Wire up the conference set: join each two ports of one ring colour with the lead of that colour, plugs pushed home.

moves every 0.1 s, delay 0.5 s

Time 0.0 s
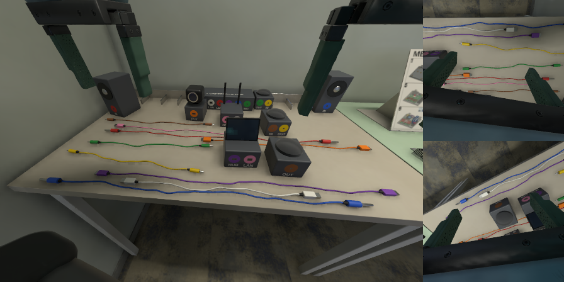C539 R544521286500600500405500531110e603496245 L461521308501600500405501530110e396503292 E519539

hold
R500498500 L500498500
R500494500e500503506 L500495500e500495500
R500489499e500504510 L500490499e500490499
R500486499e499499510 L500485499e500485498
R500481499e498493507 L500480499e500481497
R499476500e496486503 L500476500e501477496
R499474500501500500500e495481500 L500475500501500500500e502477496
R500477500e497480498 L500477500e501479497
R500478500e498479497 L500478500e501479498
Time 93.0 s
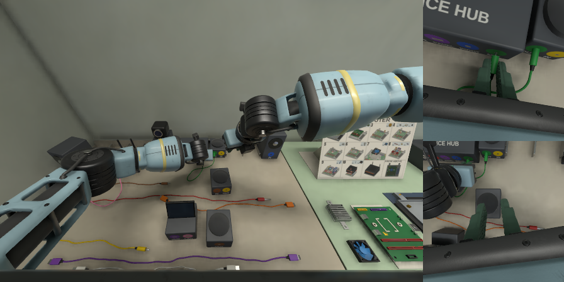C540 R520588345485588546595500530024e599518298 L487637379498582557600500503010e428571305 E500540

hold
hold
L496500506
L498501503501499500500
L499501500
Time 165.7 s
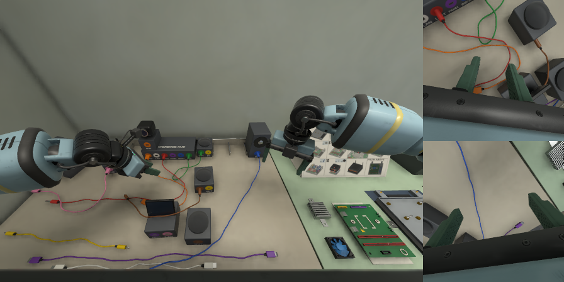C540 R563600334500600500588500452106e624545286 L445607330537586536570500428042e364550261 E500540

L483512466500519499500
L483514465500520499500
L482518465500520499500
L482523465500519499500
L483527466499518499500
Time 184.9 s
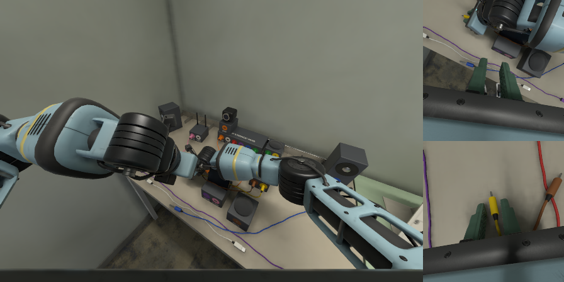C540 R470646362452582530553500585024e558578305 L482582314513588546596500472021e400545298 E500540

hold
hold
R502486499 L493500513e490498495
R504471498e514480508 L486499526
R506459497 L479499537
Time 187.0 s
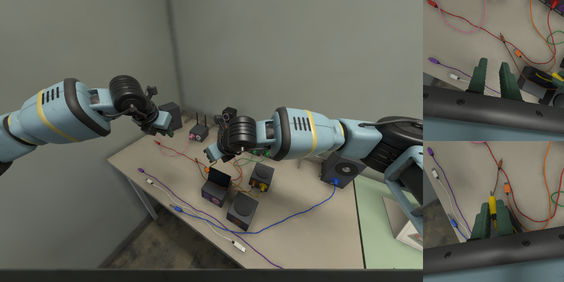C540 R507596342468582547583500556011e601547303 L459581356514588546596499472021e388548291 E500540

R463533520501509500500
R463534520501509500500
R463534520502510501500e449521502
R464535519502509501500
R466536518502508500500
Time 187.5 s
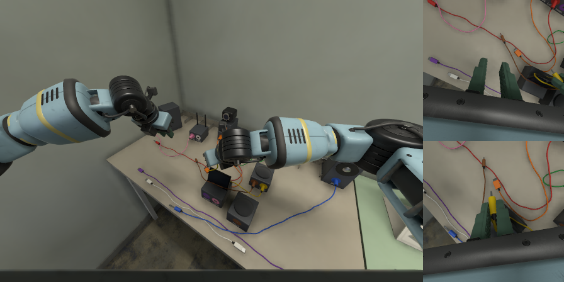C540 R500606346478582554593500537011e585554308 L459581356514588546596500472021e388547290 E500540

R471541515501507500500
R477540512501506500500
R485534508
R492526504500502500500
R497521502
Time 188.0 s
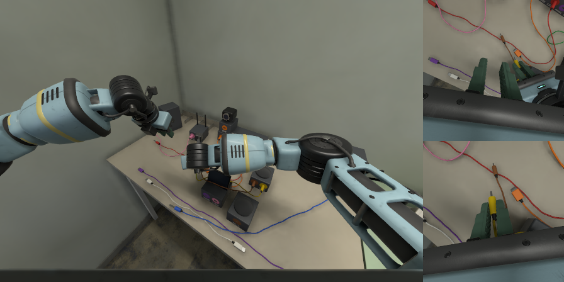C540 R480624357488580558598500520011e558566308 L459581356514588546596500472021e388547291 E500540

R499518500
R500511500
R500504500
hold
hold
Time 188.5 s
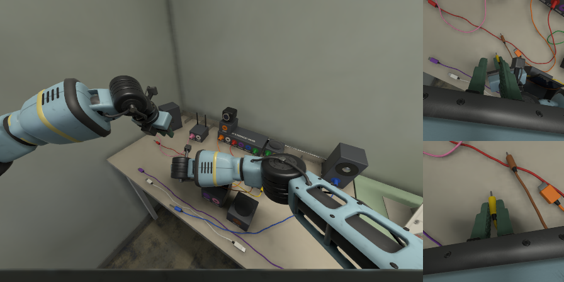C540 R471642361493580560599500512011e544576303 L459581356514588546596500472021e388547291 E500540

R500500500500500500523
hold
hold
hold
R500494500
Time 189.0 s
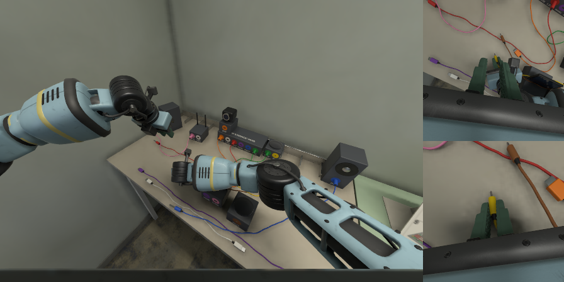C540 R471646361493580560599500512011e543577302 L459581356514588546596499472021e388547291 E500540

R500482501
R501474501499500500508
R504475500497500500500
R504482500497500500500
R503492501498500500500
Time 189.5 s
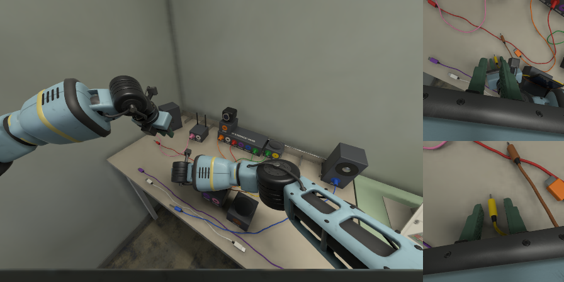C540 R471645361493580560599500512034e543577302 L459581356514588546596499472021e388547291 E500540

hold
hold
hold
hold
hold
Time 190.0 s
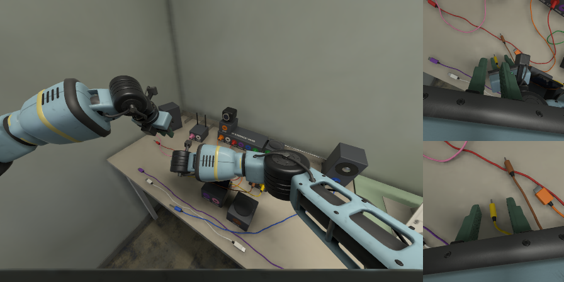C540 R472634362493582557599500512042e547571305 L459581356514588546596499472021e388547291 E500540

R497509498500502500482
R495518497500503500500
R494520496500503500500
R496517498
R498515499500501500500
R501513500
R500507500
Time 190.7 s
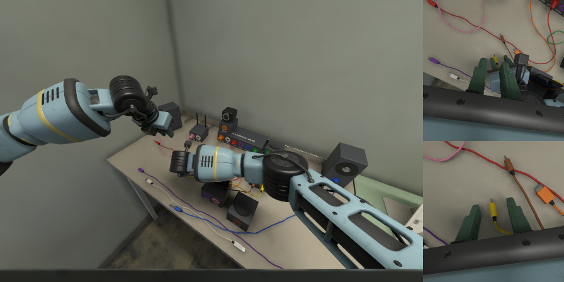C540 R471638361494582557600500510042e544574304 L459581356514588546596500472021e388547291 E500540

R500502500
hold
R501501500500500500476
hold
R500500500
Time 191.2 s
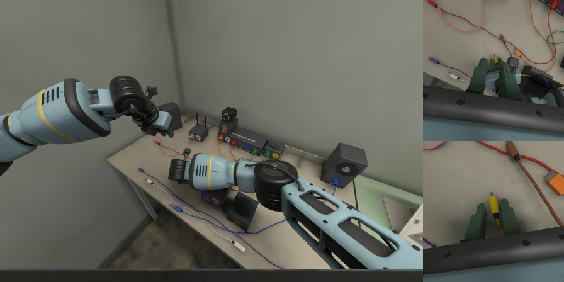C540 R470645360495582557600500508024e541578301 L459581356514588546596500472021e388547291 E500540

hold
hold
hold
R502487499 L500500514
R504472497e511482510 L500500530
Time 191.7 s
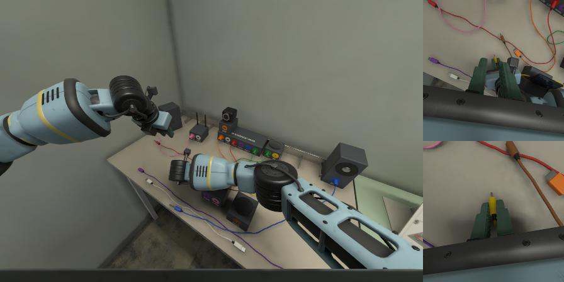C540 R470646360495582557600500508011e541578301 L459581356514588546596499472021e388547291 E500540

R506459497 L501500543
R508453496 L501500548500500501500
R508450496 L500501542
R509450495500501500500 L500500532
R516454491500504499500 L500500517
R526459487500508499500
R536468484500512500500
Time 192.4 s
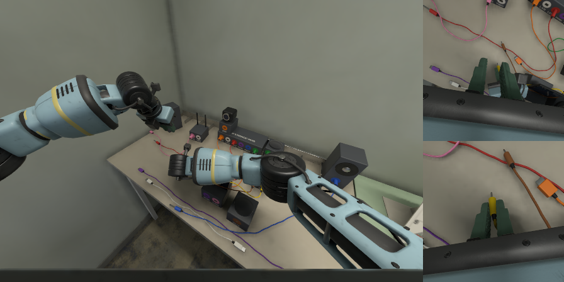C540 R473630359495582557600500508011e548569306 L459581373514588546596500471021e396548296 E500540

R543475481499515500500 L500500500
R547479480499516500500e531487502
R548479479500517499500
R548480478500517499500
R544482480499516500500e527480497
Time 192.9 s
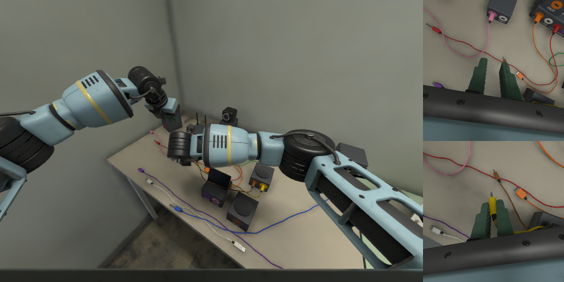C540 R482608354500582558600500500011e560557310 L459581381514588546596500471021e402547300 E500540

R527495490500510500500e516483498
R507510502500503499500
R486525513500496499500
R470530522501490500500
R464533525501487500500
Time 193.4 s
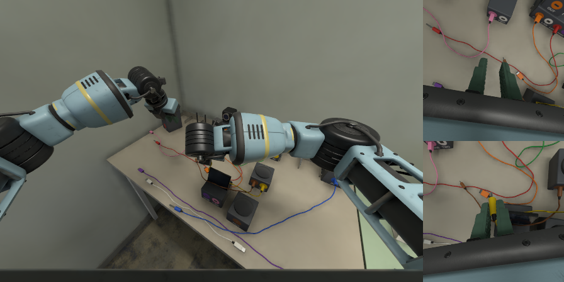C540 R507596343516582555596501472011e576549310 L459581381514588546596500472021e401547299 E500540

R463534525501487500500
R463533525501487500500
R463534525501487500500
R464535525502487501500
R466537523502488501500
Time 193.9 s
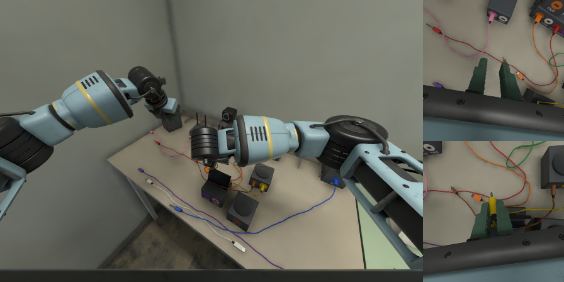C540 R501607350514581557597500477011e570553310 L459581381514588546596500472021e401547299 E500540

R471539519501490500500
R477540515501491500500
R485534509501494501500
R492526505501497501500
R497521502
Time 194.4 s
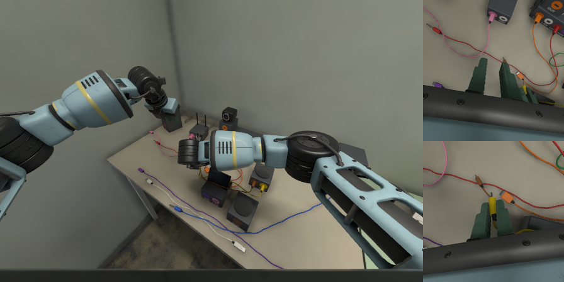C540 R482626363501580560600500499011e554564308 L459581381513588546596500472021e401547299 E500540

R499518500500499500500
R499511500
hold
hold
hold
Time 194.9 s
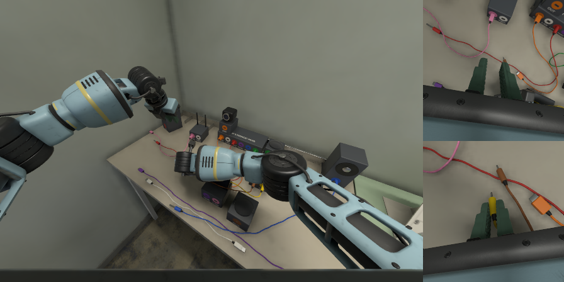C540 R475642367495580560600500507011e544574303 L459581381514588546596500472021e401547299 E500540

R500500500500500500523
hold
hold
hold
R500493500
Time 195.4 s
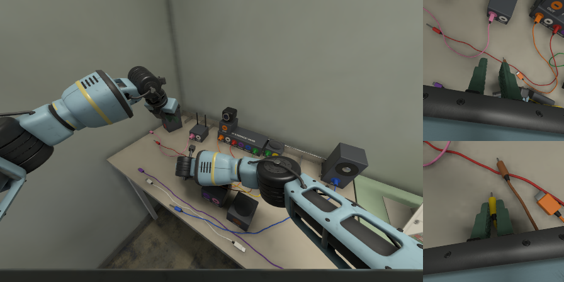C540 R475645367495580560600500508011e543575303 L459581381514588546596500472021e401547299 E500540

R500481500
R501474501499500500508
R503475500497500500500e507482507
R504483500496500499500 L500500500
R503492501
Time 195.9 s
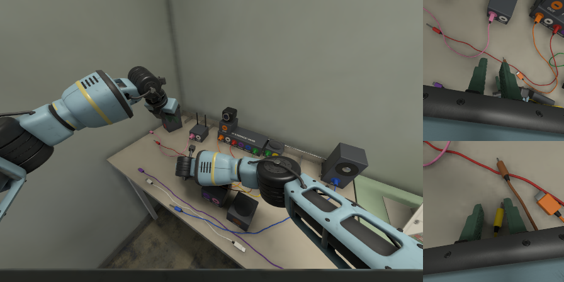C540 R475644367495580560600500508034e543575303 L459581381514588546596500472021e401548299 E500540

hold
hold
hold
hold
hold
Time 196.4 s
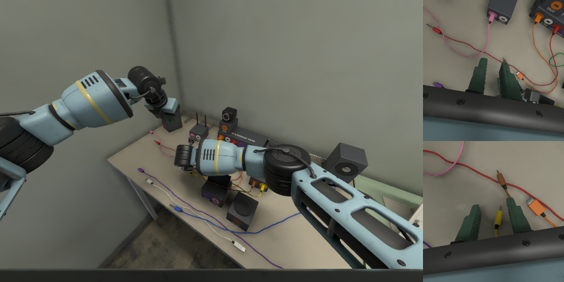C540 R476634367496582557600500508042e546568306 L459581381514588546596500472021e401547299 E500540

R500488500
R500474500
R500461500
R500458500
R500462501
R500472500
R500485500
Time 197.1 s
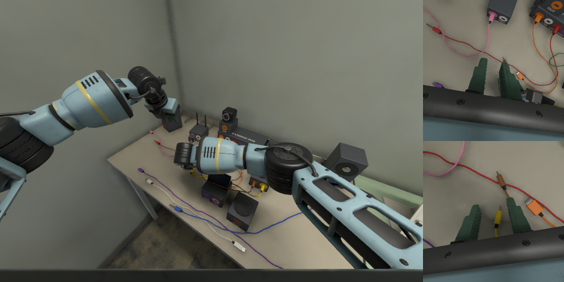C540 R476626367496582557600500508042e547565307 L459581381514588546596500472021e401547299 E500540

hold
hold
hold
B501501500
B503505500
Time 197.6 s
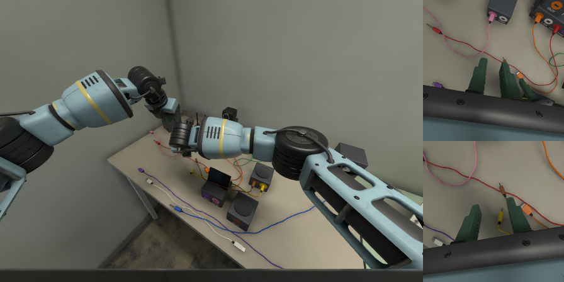C540 R476611367496582557600500508042e550556309 L459581381514588546596500472021e401547300 E500540

B507513502
B511521503
R497501501500500500500 B513524503
B512521502
B508513502
hold
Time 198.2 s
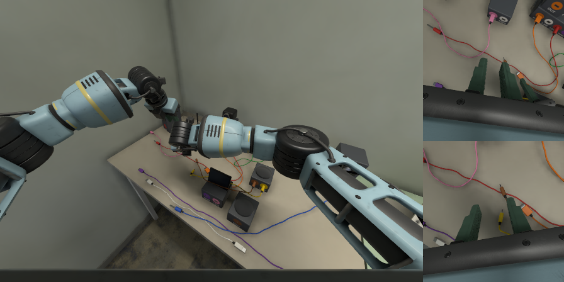C540 R475611368495582557600500508042e549556309 L459581381513588546596501472021e400547300 E500540

hold
hold
hold
hold
hold
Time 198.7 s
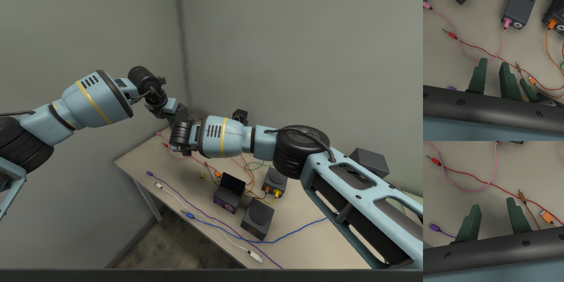C540 R476612367496582557600500508042e551556308 L459581381514588546596500472021e402547299 E500540

hold
hold
R504505496500504500500
R509511493500508500500
R514517489500512500500
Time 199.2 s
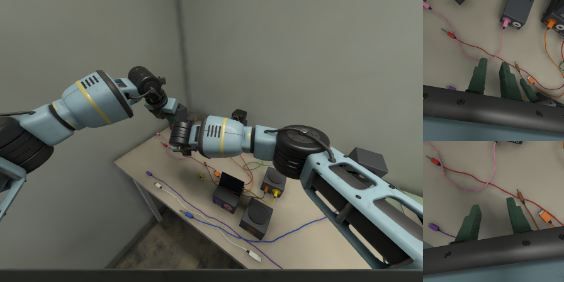C540 R476611367495582557600500508042e550556309 L459581381514588546596500472021e402547299 E500540

R518520486500515500500
R519522484500516500500
R519522485500516500500
R518523486500515500500
R515524487500512500500
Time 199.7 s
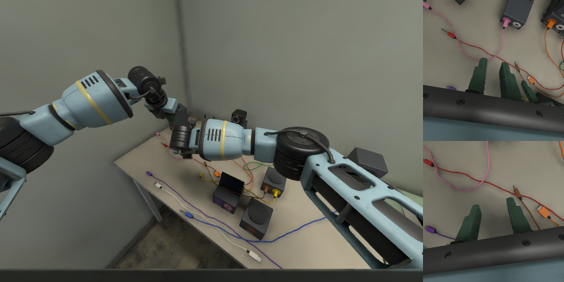C540 R480615365501582557600500498042e551558309 L459581381514588546596500472021e401547299 E500540

R509523492500507499500
R503521497500503499500
R500513500
hold
hold
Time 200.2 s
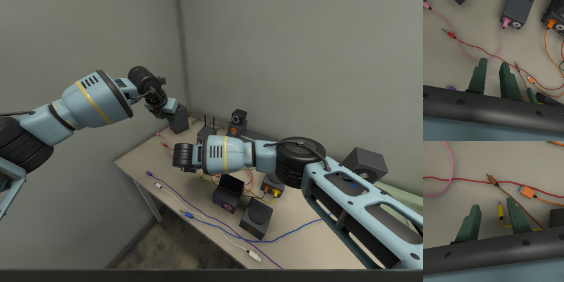C540 R490629356517582555595501469042e553566308 L459581381514588546596500472021e401547299 E500540

hold
R498509500500500500482
R496518500500501500500
R497522499
R498518500500501500500
R499516500
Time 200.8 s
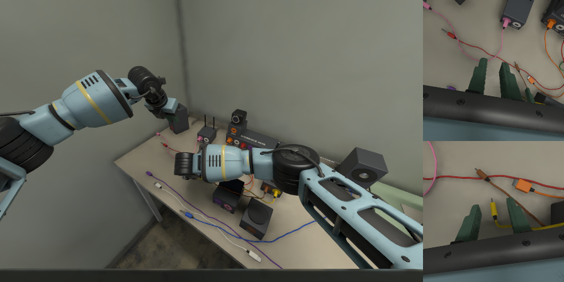C540 R490633356519582555595500468042e552569307 L459581381514588546596500472021e401547300 E500540

R500512500
R500507500
hold
R500500500
R501500500500500500476
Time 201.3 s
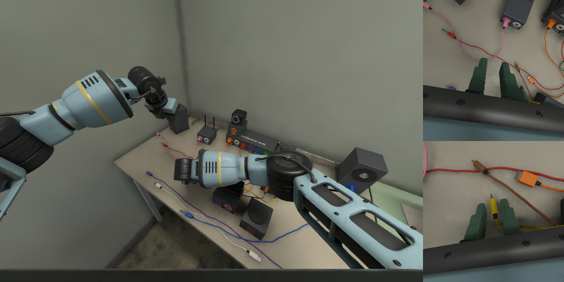C540 R489642356519582554594500467024e548574304 L459581381514588546596500472021e401547299 E500540

hold
R500500500
hold
hold
hold
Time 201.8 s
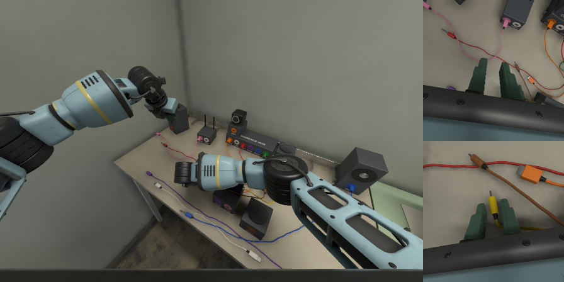C540 R489645356519582554594500467024e548575304 L459581381514588546596500472021e401547300 E500540

R502487499
R504472498
R506460497
R507454495
R508450495e516470509
R509451494
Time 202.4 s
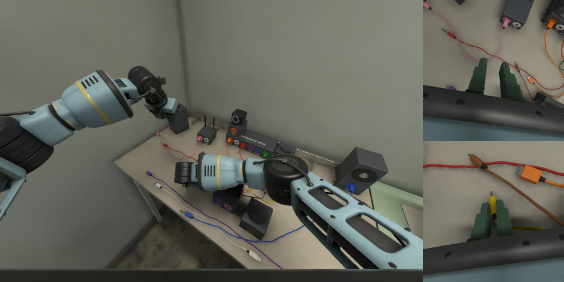C540 R489643356519582554594500467011e549574304 L459581381514588546596500472021e401547299 E500540

R515454491500502500500
R523459486500504500500
R532467481499506500500
R539474477499508500500e534484500
R543477475500509500500e535474498
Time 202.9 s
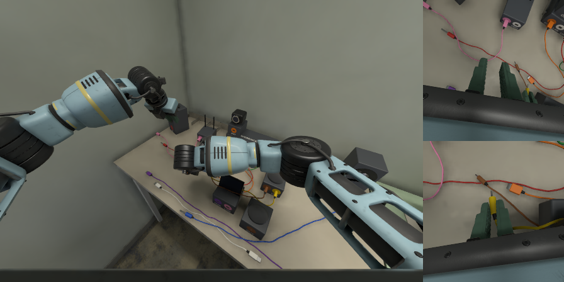C540 R493618353519582554594500467011e557561309 L459581381514588546596500472021e401547299 E500540

R542479475500508499500e532461496
R538482476500508499500e526459494
R529489479499507499500e518463493
R503505494499502499500e494479498
R475520510500497499500e472501505
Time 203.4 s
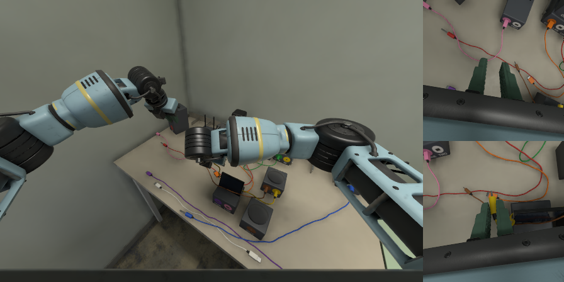C540 R512599342525582552590501456011e574549310 L459581381514588546596500472021e401547299 E500540

R461531517501495499500e463517508
R461535518501494500500e464522506
R465538517501494500500
R469541515501494500500e471532501
R470543514501494500500e472535499
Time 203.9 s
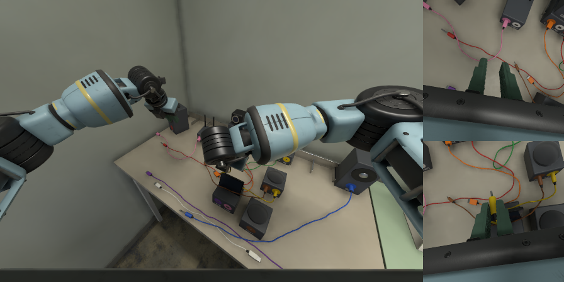C540 R517600338528581551587500451011e576536309 L459581381513588546596500472021e401548300 E500540

R471544513501495500500
R473543512502495500500
R477540511502495500500
R484533507
R491526504500498501500
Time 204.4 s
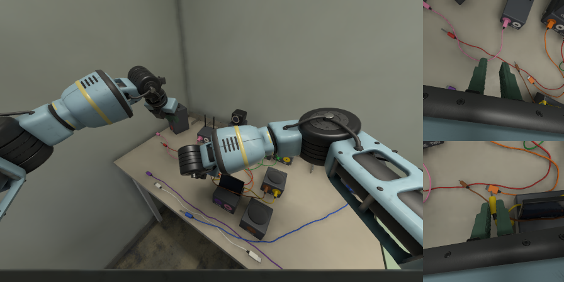C540 R497622347524580554592499461011e558551310 L459581381513588546596500472021e401547299 E500540

R496521502
R499518501
R499511500
hold
hold
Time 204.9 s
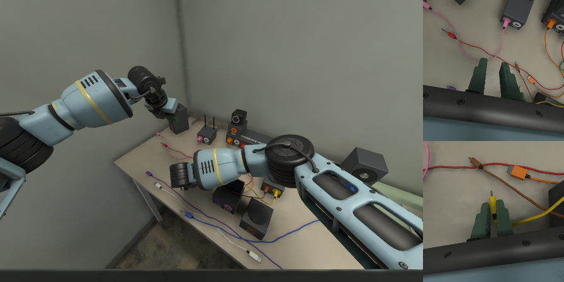C540 R488639350521580557594500466011e546564307 L459581381514588546596500472021e401547299 E500540

hold
R500500500500500500510
R500500500500500500506
hold
hold
R500500500499500500500
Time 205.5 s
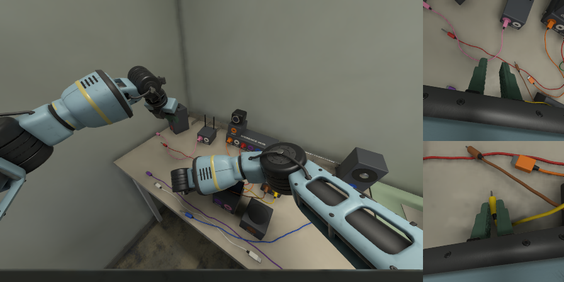C540 R488644351520580557594500466011e545567306 L459581381514588546596500472021e401547299 E500540

R500500500497500501500
R500500501496500502500
R501500501495500502500
R501500500495500502500
R501500500495500502500
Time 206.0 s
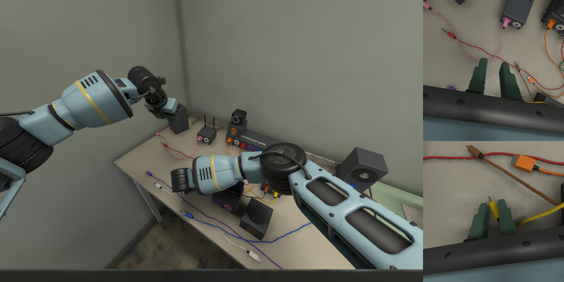C540 R488644351520580556594500466017e545567306 L459581381514588546596500472021e401547299 E500540

R500500500496500502500
R500500500495500501500
R500500500495500501500
R500500500495500502500
R500500500495500502500
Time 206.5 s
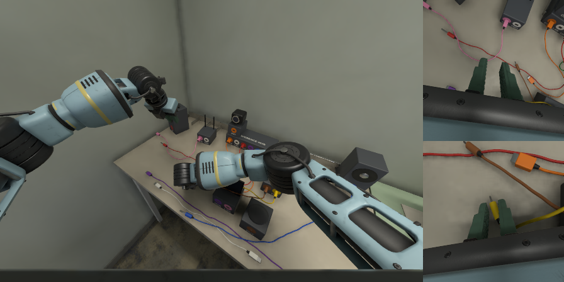C540 R488644351517585549594500466017e547567306 L459581381514588546596500472021e401547299 E500540

R501500500495501502500
R500500500496500502500
R500500500496500502500
R500500500495500502500
R500500500495500502500
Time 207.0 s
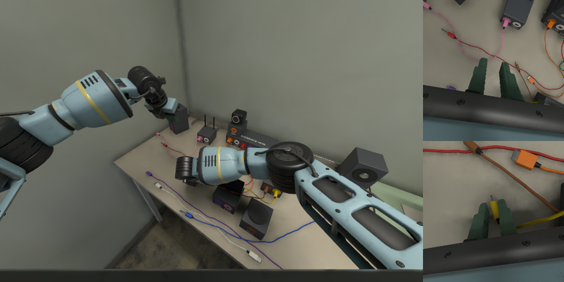C540 R488644351515590541594500466017e549567306 L459581381514588546596500472021e401547299 E500540

R500500500495500502500
R500500499495500501500
R500500500496500501500
hold
hold
